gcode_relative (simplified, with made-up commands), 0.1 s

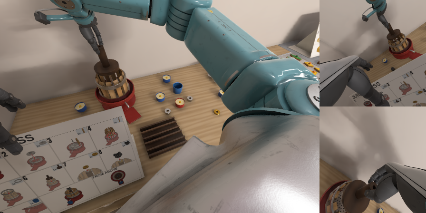R 627 -208 1156, 0 -4 -100, 87 -50 2, 20, tips 15 29 124, 21 62 125, 4 66 125. L 400 70 1184, 0 1 -100, -99 16 0, 96, tips 15 12 123, 21 -106 124, 4 -106 125. Base. Head -43 52. Camera 107 -52 1408, 45 -42 -78, -68 -73 0

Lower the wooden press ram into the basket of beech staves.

T1 G91 G1 X-0.6 Y0.6 Z-7.8 A0.0 B0.0 C0.0 S5.6
